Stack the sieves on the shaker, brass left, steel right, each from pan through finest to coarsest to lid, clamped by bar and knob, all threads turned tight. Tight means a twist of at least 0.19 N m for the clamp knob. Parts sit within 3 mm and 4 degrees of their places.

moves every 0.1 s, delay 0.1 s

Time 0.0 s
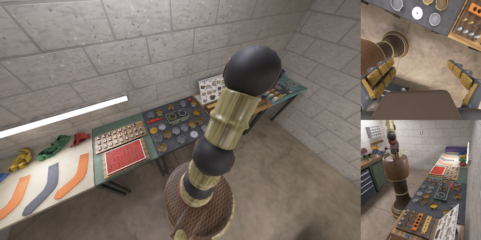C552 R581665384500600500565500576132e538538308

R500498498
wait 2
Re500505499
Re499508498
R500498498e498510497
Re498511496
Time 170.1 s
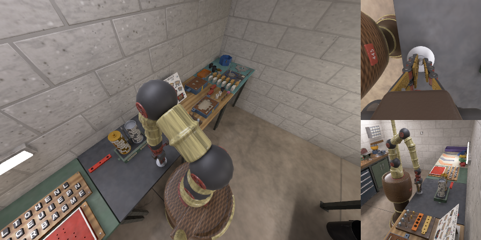C551 R463724329500600500424500565013e487556306

R481455517
R479456519
R478456520
R478456520
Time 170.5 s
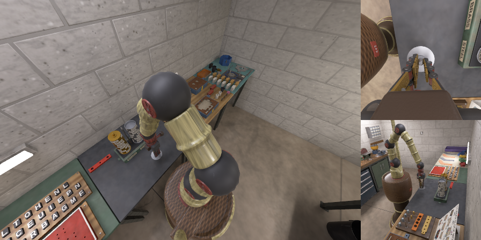C551 R455705336500600500424500565013e494546299

R478457519
R478457520
R477457521
R477458521
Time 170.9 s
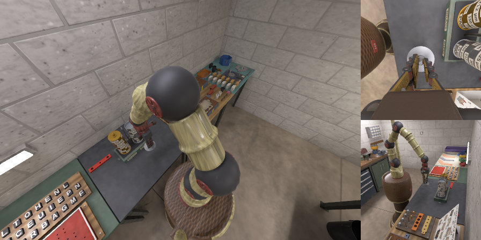C551 R445686344500600500424500565013e497541295

R477458521
R476459522
R474463523
R470472527
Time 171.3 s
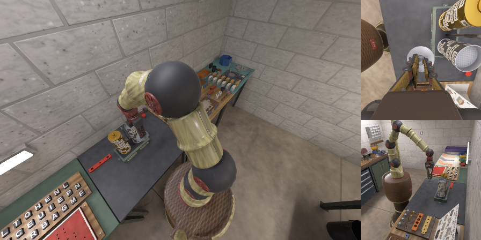C551 R435669354500600500424500565013e497539295

R467481530
R467492530
R470500527
R476503521
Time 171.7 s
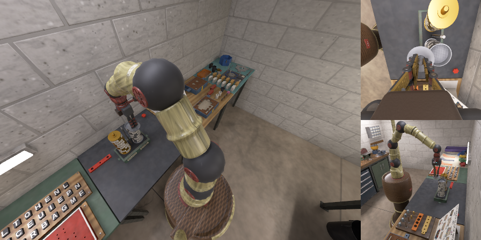C551 R422660364501600499424501565013e488542303

R482503516
R488502511
R493501507
R497500503
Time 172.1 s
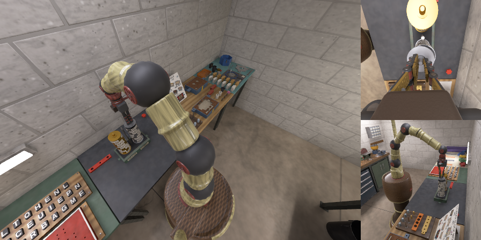C552 R412662373501600499424501565013e481547309

hold
hold
R502498500
R502499500
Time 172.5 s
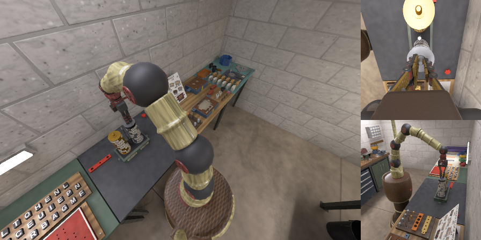C552 R411663374500600500424500565013e480547310

R501503501
R501508501
R501509500
R502507499
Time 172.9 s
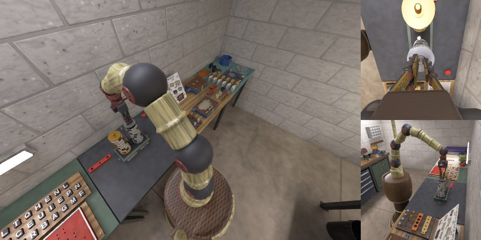C552 R410665375500600500424500565013e479548311

R502505499
R502504500500500500520
hold
hold
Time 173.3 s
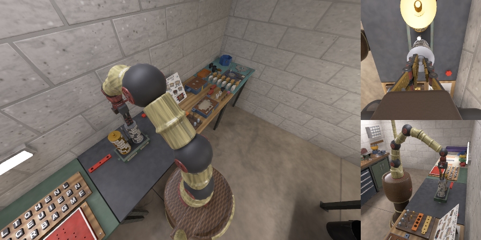C552 R410668375500600500424500565013e479549312

hold
hold
hold
hold
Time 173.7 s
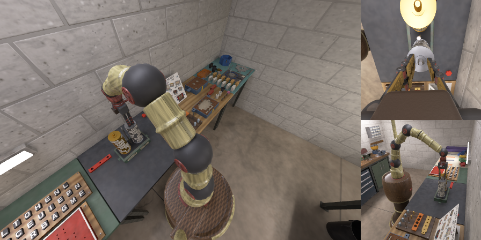C552 R411668375500600500424500565033e479549312

hold
R501488499
R500478499
R493472499
R483474499500500500516
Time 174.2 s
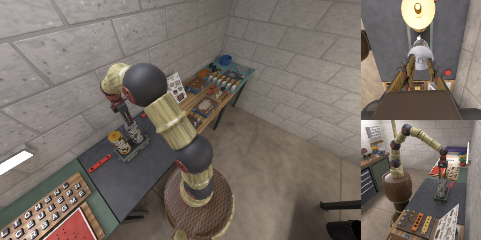C552 R410665374500600500424500565033e480548310

R466483498
R453496497
R447507496
R448514495
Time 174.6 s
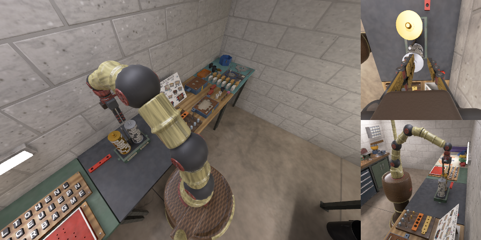C551 R396657374501600500424501565038e472551312

R453521493500501501500
R457527490
R463533485
R469537480
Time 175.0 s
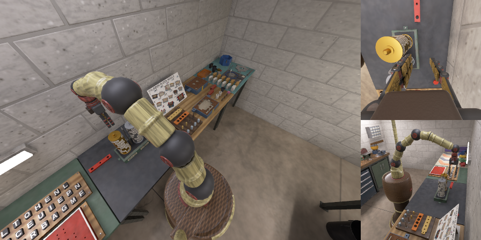C552 R375666371501600499424501565049e458562315

R475539474
R480539470500501501500
R484540467
R485541466500501501500
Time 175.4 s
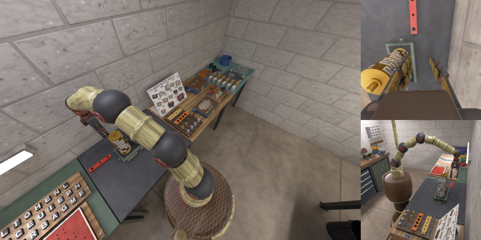C552 R363683360501600500425501566049e448571314

R486540467
R486540468
R486540467500501501500
R486540467
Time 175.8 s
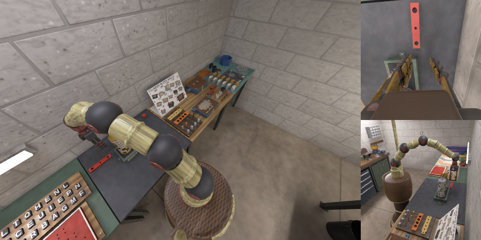C551 R356702346501600500425501566049e439579309

R487537469
R488534472
R490527477
R493521482
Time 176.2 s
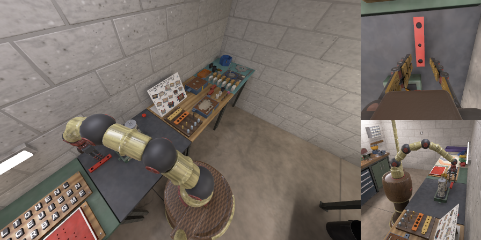C551 R349719333501600500426501567049e432590304

R495513488
R498508492
R500502496
hold
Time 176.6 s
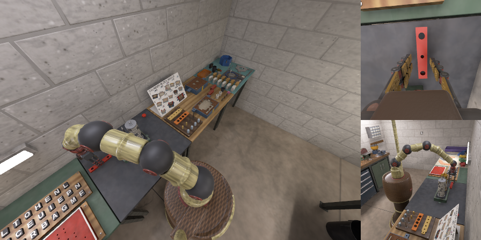C551 R347726327501600500426501567049e428595302

hold
hold
R499507501
R497516502500500500468
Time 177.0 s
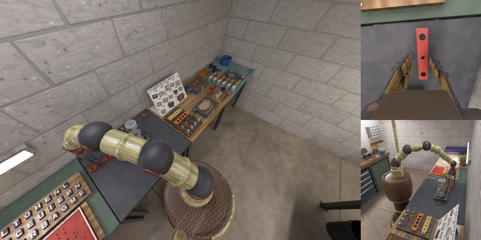C551 R346727327500600500426500567049e428595302

R498520502
R499515501
R502507500
R502500500
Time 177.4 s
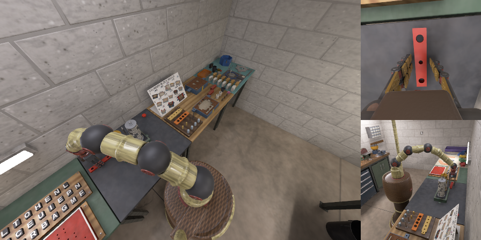C551 R345735327501600500426501567048e426601303

hold
hold
hold
hold
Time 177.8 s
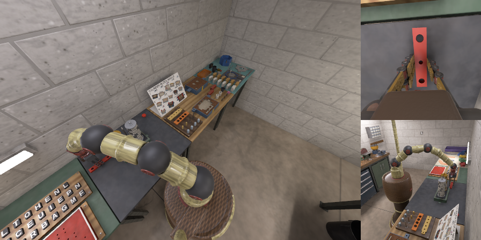C551 R345735327500600500426501567031e425602303

R501489500
R502477501
R504461506
R509451511
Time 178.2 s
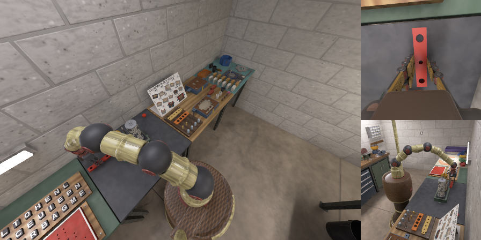C551 R346729328500600500426500567031e427599302

R512446515
R514448518500500500500
R515449520
R515450521
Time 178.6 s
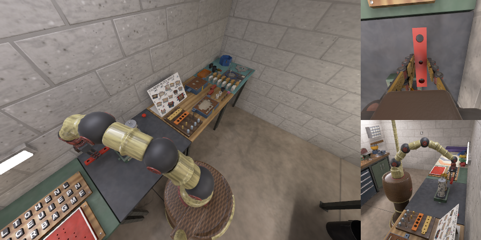C551 R350708334499600500426500567031e434584304

R516449521
R517449521500499499500
R518449522
R520451521
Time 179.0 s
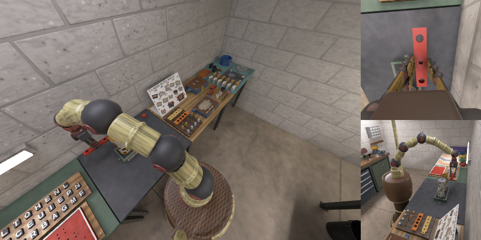C551 R356687343500600500425500566031e443572306

R522452521500499500500
R525454521
R532458520
R538463519
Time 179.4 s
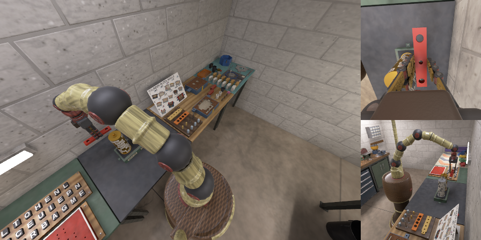C551 R366668352499600500425500566031e453562307

R545471517
R549479514500499499500
R548488512
R544494511
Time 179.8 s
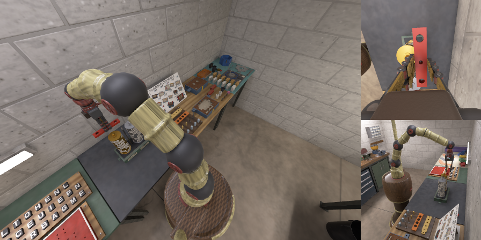C552 R384657359499600500424500565031e467552306

R537500509
R530504507
R521504505
R514502503
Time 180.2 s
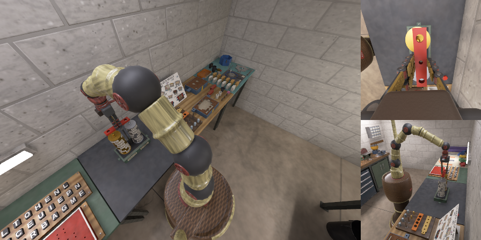C552 R398658362500600500424500565031e476547305

R507500501
hold
hold
R502503500
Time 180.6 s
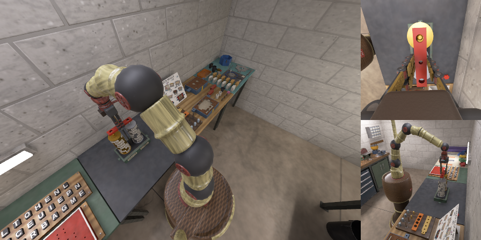C552 R401659363500600500424500565031e478546305

R502507500
R502508500
R501506500
R501505500
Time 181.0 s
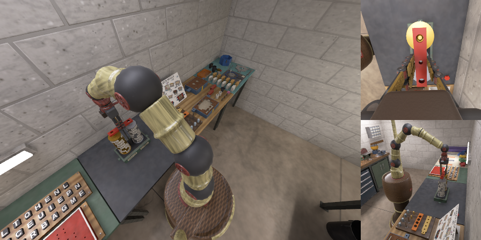C552 R401663363500600500424500565031e477547306

R501505500
R502505500
R502505500
R502505500
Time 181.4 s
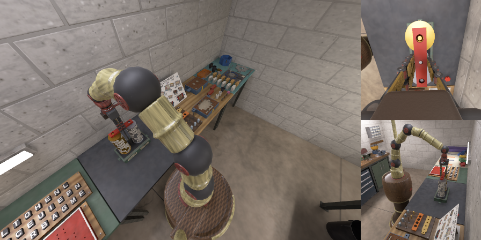C552 R401666363500600500424500565031e476548306

R502505499
hold
R502499500
hold
hold
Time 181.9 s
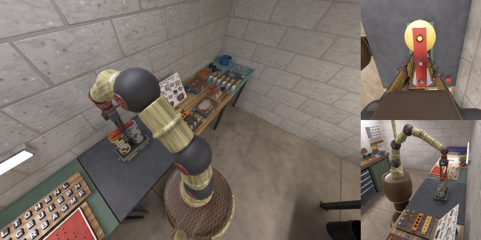C551 R401668363500600500424500565031e475549307

R502499500500500500516
hold
hold
hold
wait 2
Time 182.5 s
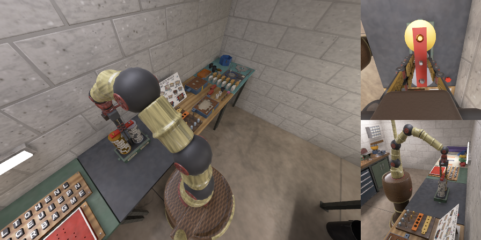C551 R401668363500600500424500565039e475549307

hold
R501498500
hold
hold
R502489500
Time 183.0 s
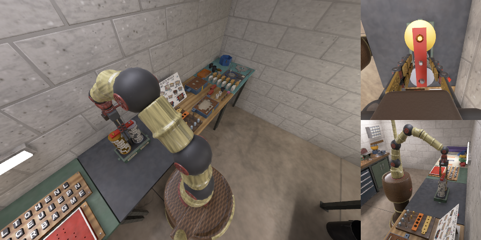C551 R401668363500600500424500565047e475549307

R502479502
R501471509
R500472518500500500514
R499480534500501500500
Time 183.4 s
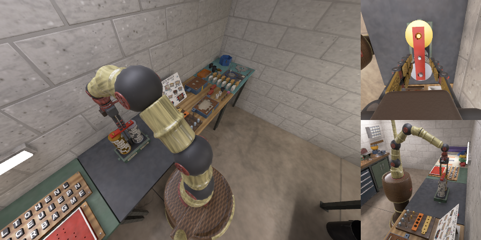C551 R400659365500600500424500565047e477547307

R499493547500502500500
R498505552500503500500
R499513551500505500500
R501520548500506501500
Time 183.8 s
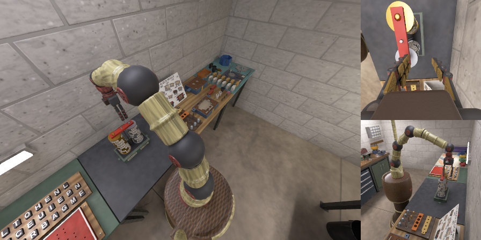C552 R399658384501600499426501568061e473552316

R502525545501506501500
R504531542501506500500
R505535539501506500500
R506539536501506501500
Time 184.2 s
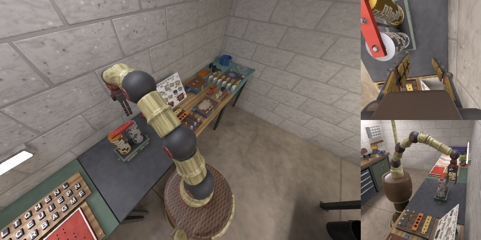C552 R400670404501600498433502574061e467563329

R507540533502506501500
R508541532502507500500
R507541531501507500500
R507542532501506501500
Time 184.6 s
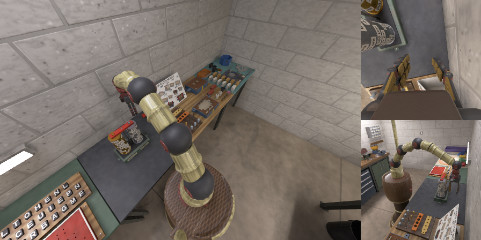C552 R402686416500600499439501579061e464577341

R506542532501506501500
R507541532501506500500
R506540531501505500500
R506538529501504500500
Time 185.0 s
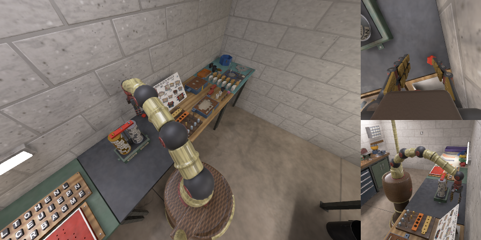C552 R405706432501600499447501585061e462594352

R505535525502503501500
R504528520
R504521516
R503514510501500500500
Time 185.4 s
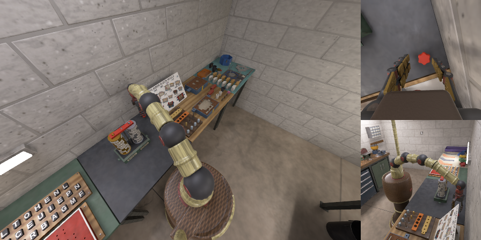C552 R407721443500600499450501587061e462611360

R502510505
R501503502
hold
hold
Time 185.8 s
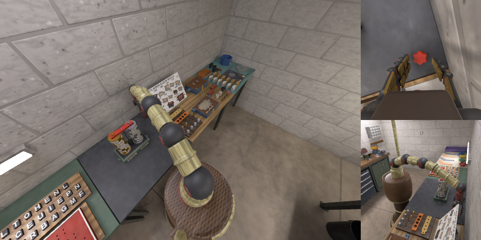C552 R408725446500600500450500587061e462618363

hold
hold
hold
R500498497
R499498496
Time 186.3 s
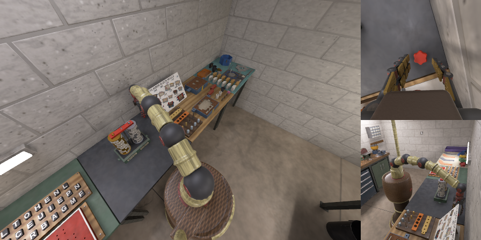C552 R408725446500600500450500587061e462618363

hold
hold
hold
R501506499
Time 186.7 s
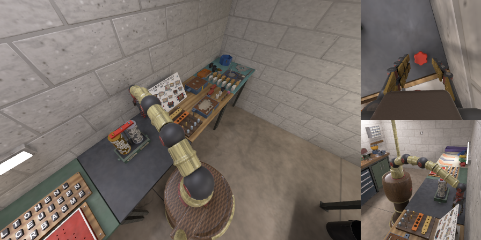C552 R407725446500600500450500587061e461618363

R502515499500499500468
R502518498
R501513499
R500506498
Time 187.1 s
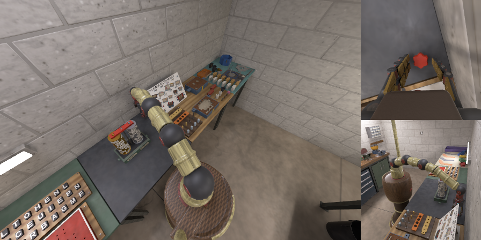C552 R408731446500600499450501586061e461622363

hold
hold
hold
R501498498
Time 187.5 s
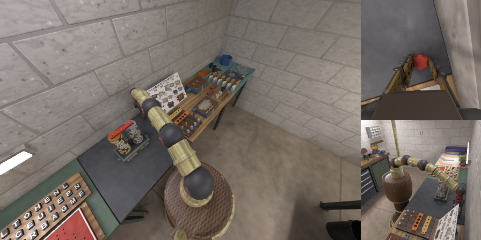C552 R407733446500600500450500586043e461624363

hold
hold
R501488498
R501475496
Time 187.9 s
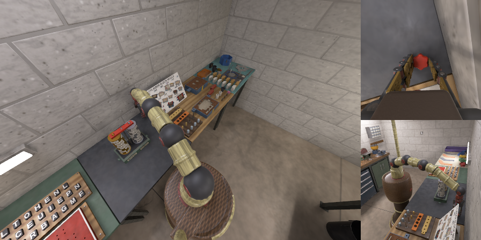C552 R408732446500600499450501586042e461624363

R499461487500499500500
R498454476500497500500
R496451469500490500500
R495452465500483500500
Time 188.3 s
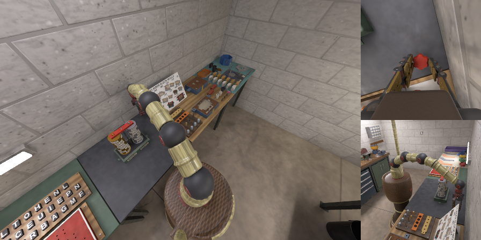C552 R407716439499600501446499584042e462609359

R495456463499476499500
R494457462499470499500
R494457462499467500500
R494456461499467500500
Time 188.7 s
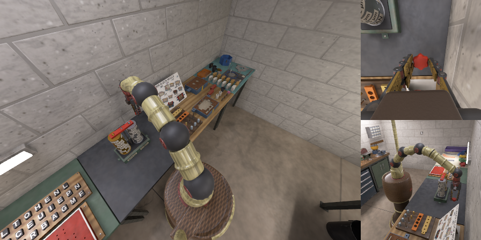C552 R404698424500600501419499558042e463587348

R494456461499467500500
R494457461499467499500
R494458461499467499500
R493458460499467500500
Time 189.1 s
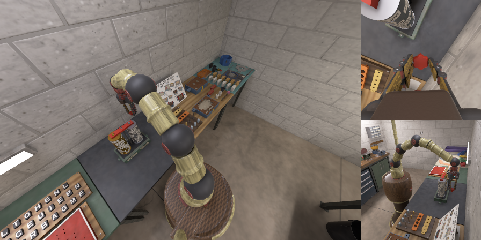C552 R401680408500600501401500513042e466571336

R494459459499467500500
R496461458499467500500
R498465455499468500500
R500469452499470500500
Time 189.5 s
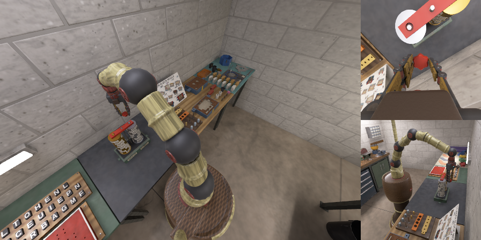C552 R399663391500600501406500465042e470558323

R502478452499476500500
R504488454499484500500
R505497460499491499500
R504500468499496499500
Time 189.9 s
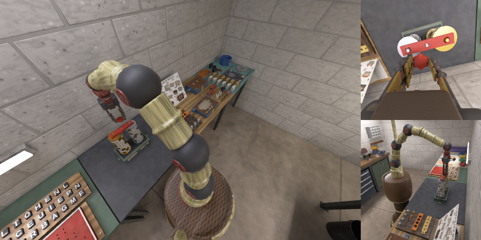C551 R399656373499600501420500439042e476549310

R503501479
R503501487
R503500494
hold
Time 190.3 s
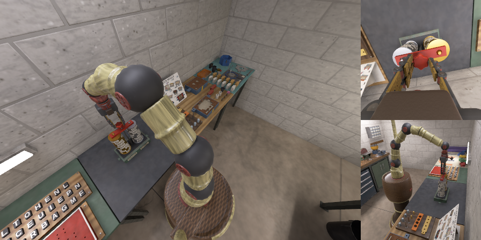C551 R400657363500600500423500437042e478546305

hold
hold
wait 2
R503499501
hold
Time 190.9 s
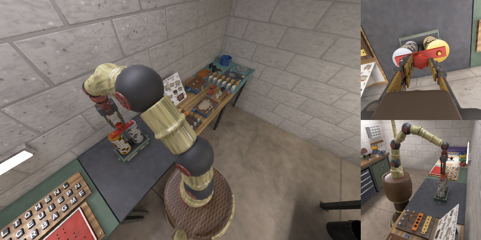C551 R400657362500600500423500437042e478546305

hold
hold
R502502500
R502505499
R502506499
